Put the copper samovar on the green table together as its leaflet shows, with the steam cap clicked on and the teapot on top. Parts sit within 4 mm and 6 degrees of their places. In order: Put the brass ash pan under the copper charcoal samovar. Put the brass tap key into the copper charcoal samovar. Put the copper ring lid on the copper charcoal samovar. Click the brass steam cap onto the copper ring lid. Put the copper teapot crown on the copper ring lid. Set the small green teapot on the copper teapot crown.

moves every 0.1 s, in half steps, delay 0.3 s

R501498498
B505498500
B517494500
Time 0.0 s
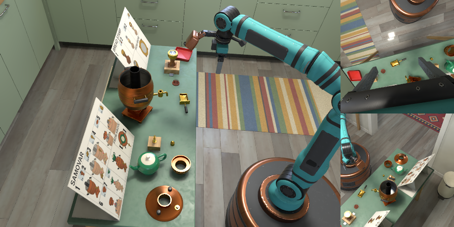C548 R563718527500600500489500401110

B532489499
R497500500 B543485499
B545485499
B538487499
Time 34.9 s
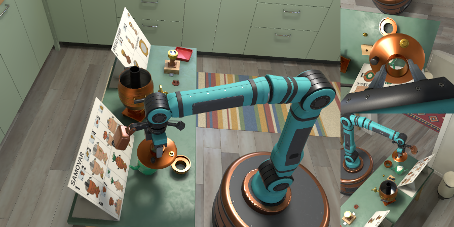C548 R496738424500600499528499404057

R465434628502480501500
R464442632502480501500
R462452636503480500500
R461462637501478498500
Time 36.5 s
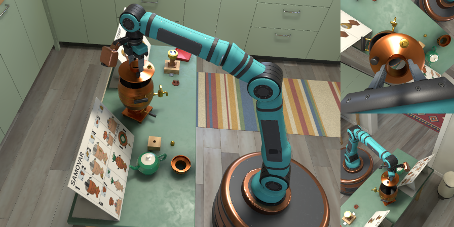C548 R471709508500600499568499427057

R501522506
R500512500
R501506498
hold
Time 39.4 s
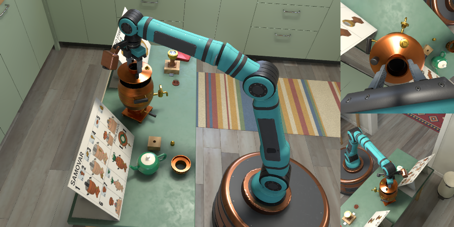C548 R468721518500600500572500431057

R502510497
R501510498
R501510498
R501512498
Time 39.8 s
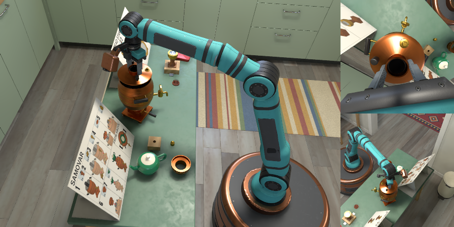C548 R468723518500600500572500431057

R502512497
R504510498
R504510498
R504510498
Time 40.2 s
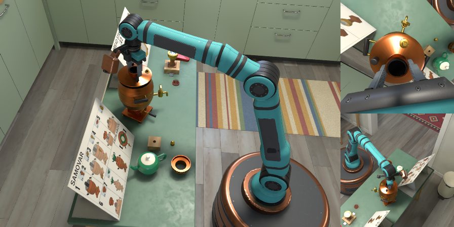C548 R468726518500600499572500431057

R502512497
R501512498
R501510498
hold
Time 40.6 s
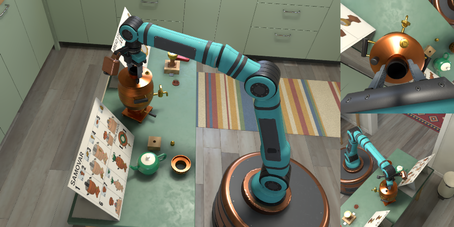C548 R468728518500600499572500431057

hold
R501500498500500500515
R501498498
hold
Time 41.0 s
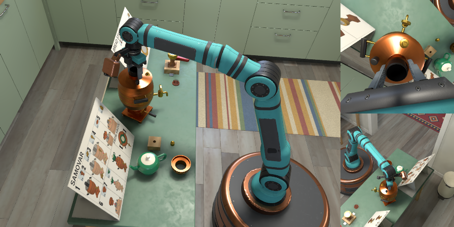C548 R468730518500600500572500431057

hold
hold
R502496497
hold
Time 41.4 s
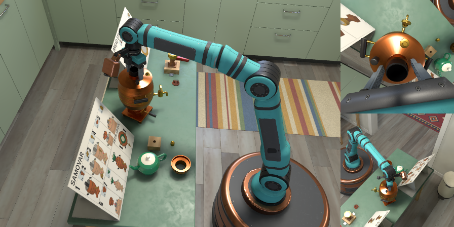C548 R468730518500600499572500431072

hold
R502482497
R504464498
R511438496
R523424490
R554430474500502500500
R586448456500506500500
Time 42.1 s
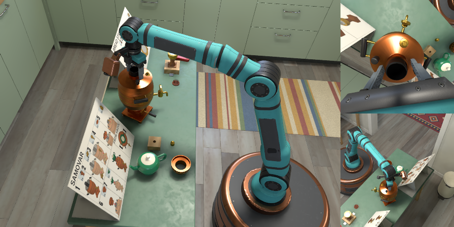C548 R468728518500600499572500431072

R608478440500508500500
R614508430500512500500
R603540424500514500500
R592564422500516500470
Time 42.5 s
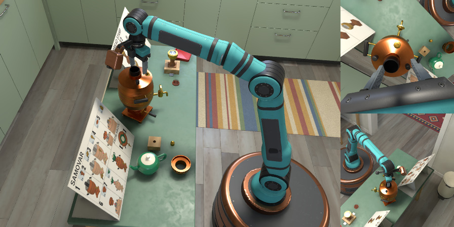C548 R473718516500600499572500431072

R576582423500516500500
R567594425500516500500
R554604428498516499500
R546610429498518499500
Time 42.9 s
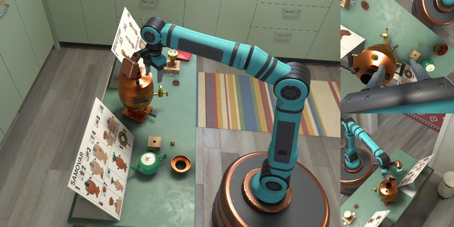C548 R490720505500600500567500426068

R540614433500518500500
R538616433500518500500
R536616434500516500500
R535616433499516502500
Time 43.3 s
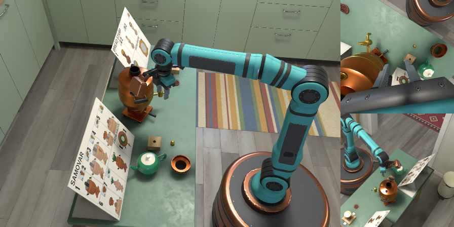C548 R501738492500600500559500419042

R536618434499516502500
R536616434499516502500
R534612438500516500500
R530606442500514500500
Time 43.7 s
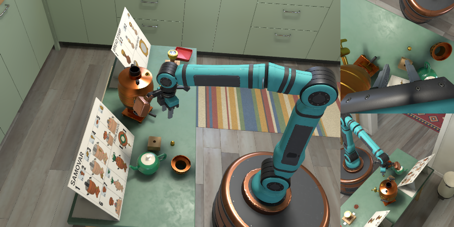C548 R507758481500600500551500414042

R523588457500510500500
R515568474499506502500
R509542489
hold
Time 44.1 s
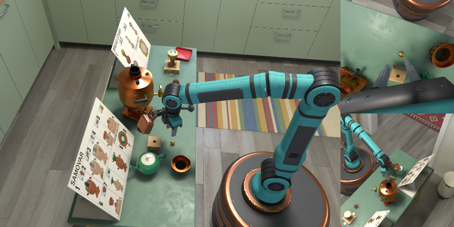C548 R512777471500600500543500410042

hold
hold
hold
hold
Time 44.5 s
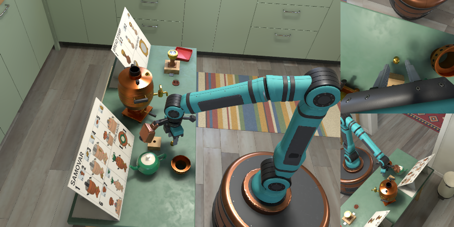C548 R514786468500600500540500408042

hold
R502498501
R500498503
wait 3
R500520503
R501538506501500498500
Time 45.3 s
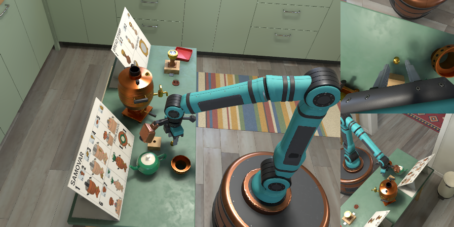C548 R514786468500600499540500408042

R501546506
R502538504
R503522500
R503512500
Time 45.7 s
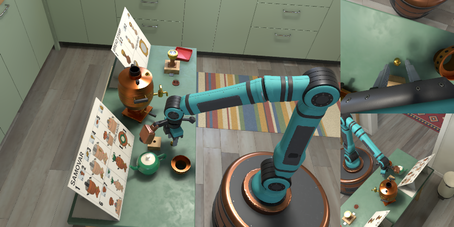C548 R514790468500600500540500408042

hold
hold
hold
R501498498500500500460
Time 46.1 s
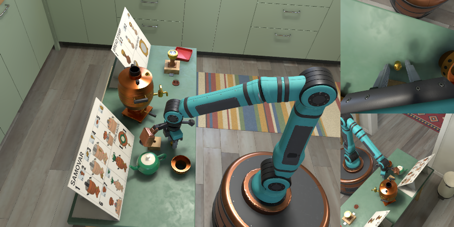C548 R514794469501600500540500408042

R501498498500500500460
R501498498500500500471
hold
hold
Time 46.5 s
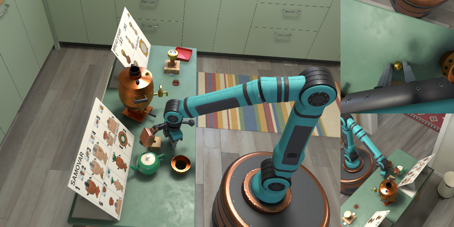C548 R514794469501600500540500408020

hold
R502484501
R502466501
R498438509
R495416519
R487398539
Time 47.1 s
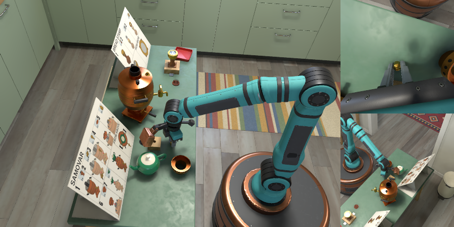C548 R513793469501600500540500409019

R482390555500498500500
R476386565
R474384571
R473382573
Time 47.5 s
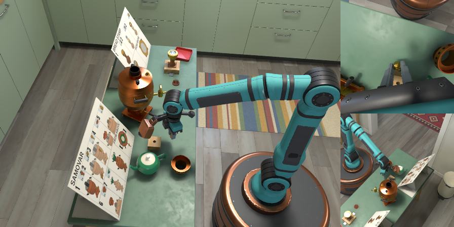C548 R513783471500600500540500408019

R472382575501498498500
R469384575
R467386578
R461390579500498500500
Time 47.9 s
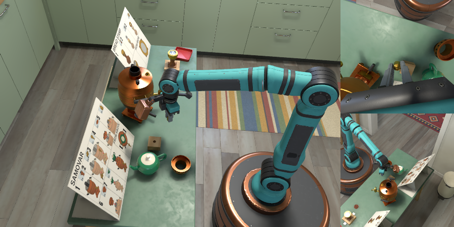C548 R508762484500600499541499409019

R457394581
R451398581
R444404583502498501500
R438408586
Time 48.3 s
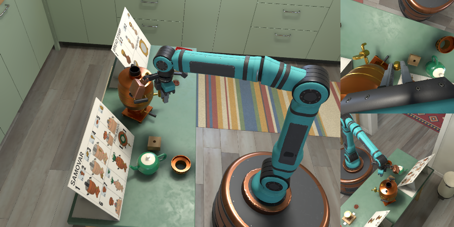C548 R502744496501600499542499409019

R433416585
R430432582501498498500
R435454573
R451488553
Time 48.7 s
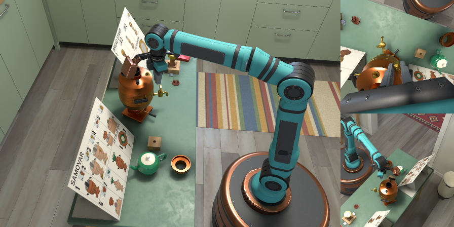C548 R493728510500600499543499410019

R471516531
R489524511
R496522502
R501512498
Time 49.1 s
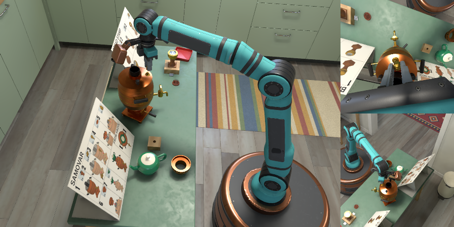C548 R483722522501600499544499410019

R501506498
R501502498
hold
R502500497
